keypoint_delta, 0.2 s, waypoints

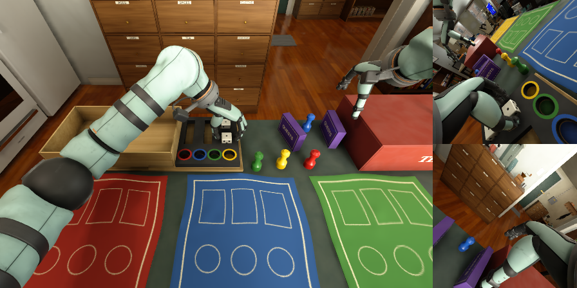R 304 273 381, 0 100 10, 7 -10 99, 81, tips 13 -10 103, 17 87 105, 3 90 105. L 27 365 350, 0 100 0, -100 0 -1, 35, tips 12 -15 104, 18 -63 106, 3 -63 105. Base. Head 0 28. Camera 400, 0 75 66, 100 0 0

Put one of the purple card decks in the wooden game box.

R500500500t500500500i500502500m500500500 L500489500t500500500i500499500m500501500 B500500500
